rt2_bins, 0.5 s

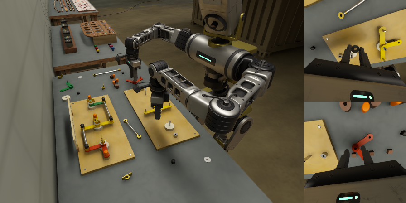R 281 -390 902, 0 0 -100, -3 -100 0, 37. L 371 28 945, 1 0 -100, -61 -79 -1, 24. Base. Camera 738 610 1496, -41 -71 -58, -86 51 -1

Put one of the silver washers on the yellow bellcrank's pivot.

0 128 128 128 128 128 128 170 89 65 122 127 128 128 223 128 128 128
